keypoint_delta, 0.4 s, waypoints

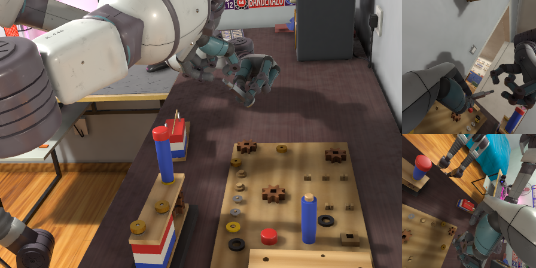R 8 375 987, 49 82 30, -83 34 45, 13, tips 24 35 133, 26 82 135, 8 54 93. L 61 439 1021, -39 30 -87, -81 34 48, 0, tips 21 -45 152, 24 -72 154, 9 -55 79. Base. Camera 634, -4 46 89, 100 10 0

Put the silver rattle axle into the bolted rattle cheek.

R500501500500499500500499500t500500500i500500500m500500500 L498509500502500498509497495t503485495i502514495m500501501 B501499500
